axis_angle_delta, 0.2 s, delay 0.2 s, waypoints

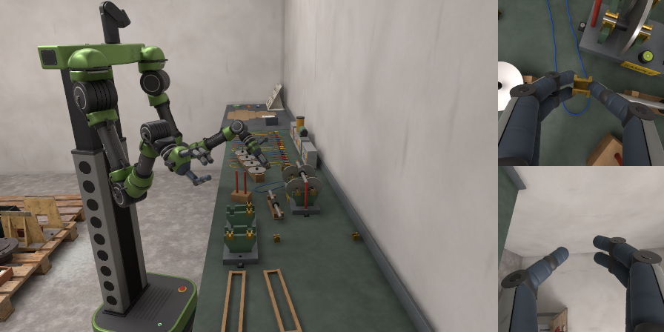R 604 -464 1259, 91 -42 -2, 2 0 100, 30, tips 0 -24 145, 12 23 147, -12 23 147. L 618 297 999, 46 27 -84, 48 -87 -2, 14, tips 0 17 144, 12 -14 146, -12 -15 146. Base. Camera 956 -1307 1600, -24 91 -35, 97 25 -2

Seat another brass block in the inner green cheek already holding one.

right position: 0.0 0.0 0.0; rotation: -0.23 0.58 0.78 0.4; gripper: 3.0; thumb: 0.0 0.1 0.0; index: 0.0 0.0 0.0; middle: 0.0 0.0 0.0
left position: -0.9 -12.6 1.0; rotation: -0.67 -0.16 -0.72 1.2; gripper: 0.0; thumb: 0.0 -2.0 -0.9; index: 0.0 2.0 -0.8; middle: 0.0 2.0 -0.9
base: 0.0 0.0 0.0
